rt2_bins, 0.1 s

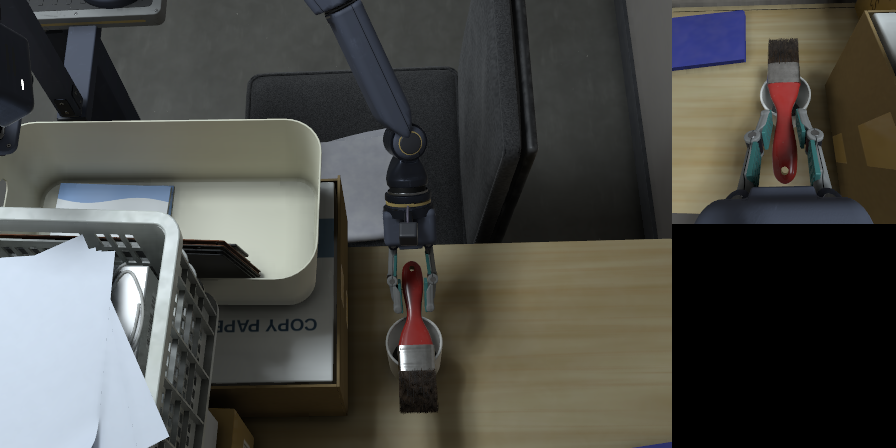R 551 -496 866, 2 -79 -61, -100 -3 1, 31. Camera 550 -999 2239, -7 41 -91, 100 0 -8

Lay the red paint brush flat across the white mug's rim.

0 128 128 128 128 128 128 133
